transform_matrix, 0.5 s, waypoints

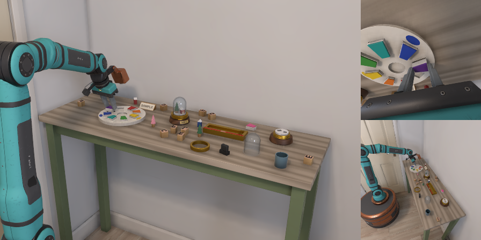R 711 64 41, 35 -6 -93, 18 98 0, 35. Camera -723 -836 662, 86 34 -38, 37 -93 1
matrix: -0.918 0.180 0.353 0.711 0.169 0.984 -0.063 0.064 -0.359 0.002 -0.933 0.041; gripper: 0.035

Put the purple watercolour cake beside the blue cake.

matrix: -0.918 0.180 0.354 0.711 0.168 0.984 -0.063 0.063 -0.359 0.002 -0.933 0.031; gripper: 0.029
